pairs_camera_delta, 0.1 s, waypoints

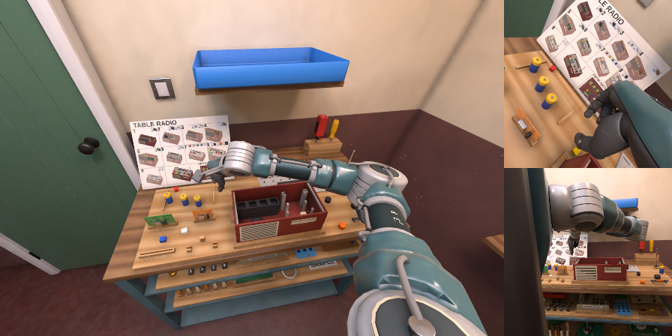R -119 56 642, -10 71 70, -56 -62 55, 15, tips 15 26 124, 15 68 125, 6 43 74, -10 40 66, -21 39 60. Base. Head -31 40. Camera 628, 0 -77 -64

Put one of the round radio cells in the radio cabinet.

position x=-64 y=-6 z=+24 rotation rx=+1.9 ry=+10.4 rz=+8.7 thumb thumb_x=+0 thumb_y=+0 thumb_z=+0 index index_x=+0 index_y=+0 index_z=+0 middle middle_x=+0 middle_y=+0 middle_z=+0 ring ring_x=+0 ring_y=+1 ring_z=-1 little little_x=+0 little_y=+0 little_z=+0 | head pan=+0.2 tilt=+0.0
